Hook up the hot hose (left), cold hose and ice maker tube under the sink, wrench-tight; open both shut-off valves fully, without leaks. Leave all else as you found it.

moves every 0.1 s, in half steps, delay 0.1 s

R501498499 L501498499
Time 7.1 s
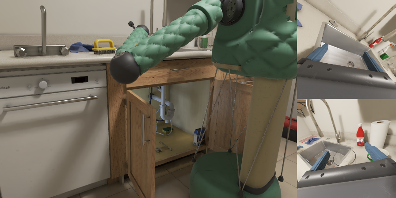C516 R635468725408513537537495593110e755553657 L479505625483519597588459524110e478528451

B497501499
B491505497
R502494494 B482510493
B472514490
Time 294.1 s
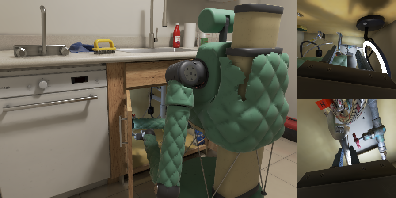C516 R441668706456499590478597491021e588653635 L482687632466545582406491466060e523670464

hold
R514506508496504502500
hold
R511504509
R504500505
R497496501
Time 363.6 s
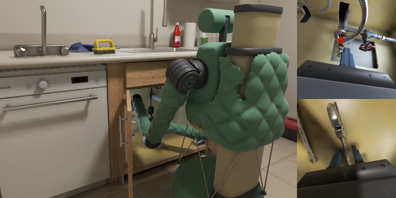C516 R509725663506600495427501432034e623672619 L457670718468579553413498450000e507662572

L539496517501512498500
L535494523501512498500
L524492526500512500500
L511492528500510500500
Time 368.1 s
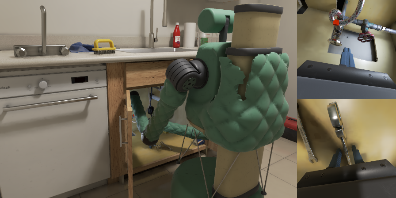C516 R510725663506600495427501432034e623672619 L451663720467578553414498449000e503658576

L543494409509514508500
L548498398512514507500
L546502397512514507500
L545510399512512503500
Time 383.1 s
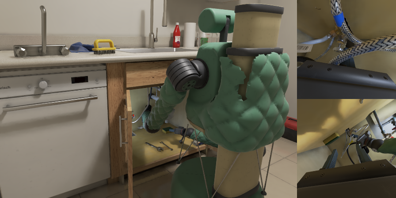C516 R554703699443526578419467451058e677676571 L501710758510568573401510504000e507645597

L510502468500506500500
L517500473500508500500
L527500479500512500500
L535500484500514500500
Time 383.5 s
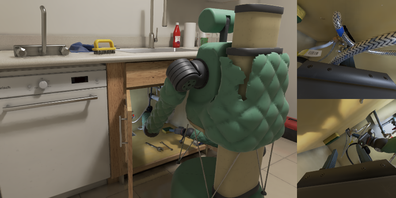C516 R554703699443526578419467452058e677676571 L502711753512568572401510507000e506650591

L542500493501516498500
L542500497501516498500
L525500501
hold
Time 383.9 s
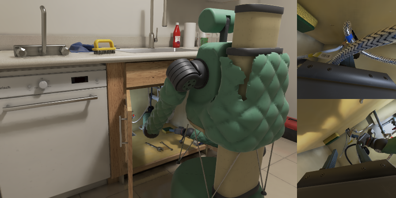C516 R554703699443526578419467452058e677676571 L509711752519568571402510517000e505651589

hold
hold
hold
L500496500500500500500
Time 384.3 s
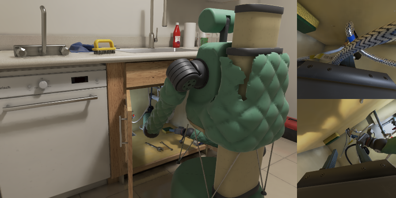C516 R554702699443526578419467452058e677676571 L510711752520568571402510517000e506651589

L502496501
L510496506500504500500
L518496513500506500500
L517496522
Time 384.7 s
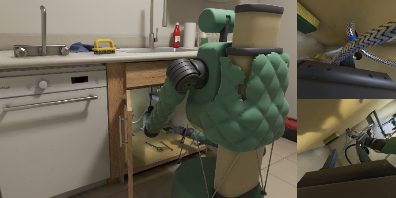C516 R554703699443526578419467452058e677676571 L511711752521568570402510519000e506650590

L517494529
L517494538
L515494542
L514492543
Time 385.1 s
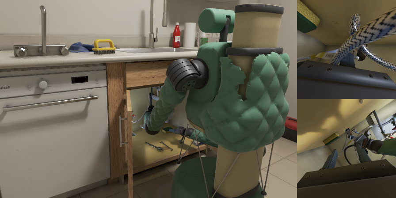C516 R554703699443526578419467452058e677676571 L513712757522569569403510520000e507647594

L508496533
L503496534502498501500
L495498532500496500500
L485496528500494500500
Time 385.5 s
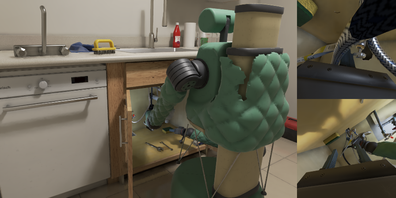C516 R554703699443526578419467452058e677676571 L515711764521568570402510520000e511641603

L474496524502492501500
L466496517502490501500
L463498508502488501500
L462502501500488500500
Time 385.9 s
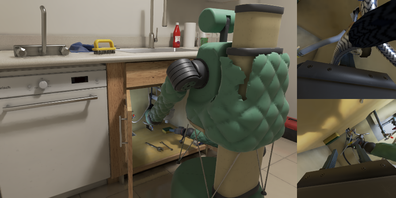C516 R554702699443526578419467452058e677676571 L511710769517568571401510514000e513635609

L463502496500488500500
L464502490500488500500
L467502485500490500500
L474500477
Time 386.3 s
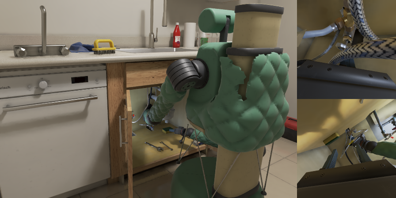C516 R554703699443526578419467452058e677676571 L505710768512568572401511506000e511635609

L481502470499496502500e480522471
L490504466
L497504463
L499504460
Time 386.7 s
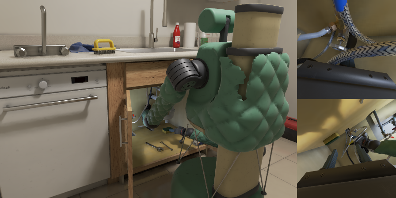C516 R554703699443526578419467452058e677676571 L501710764509568573401510503000e507639603

L503506460498502499500
L502506462
L505504465500504500500
L510502468500506500500
